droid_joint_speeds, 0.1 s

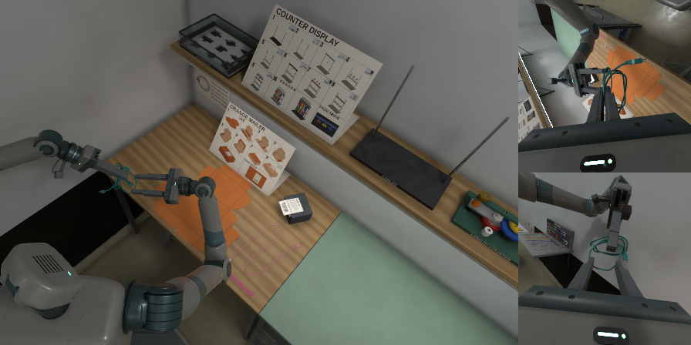R joints 29 19 -3 117 98 -81 137, 541 -63 1182, 8 99 -12, 99 -6 14, 51. L joints 89 39 -75 112 111 -55 61, 552 -20 1219, -2 -78 -63, 13 62 -77, 4. Torso joints 791. Base. Camera -154 -392 2308, 57 -10 -82, -1 -99 11

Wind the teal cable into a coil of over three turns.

[-0.19, -0.08, -0.34, 0.32, -0.90, 0.15, -0.27, 0.60, 0.38, -0.59, -0.50, -0.37, -0.50, -0.70, -0.14, 1.00, 0.000, 0.000, 0.000, 0.00]
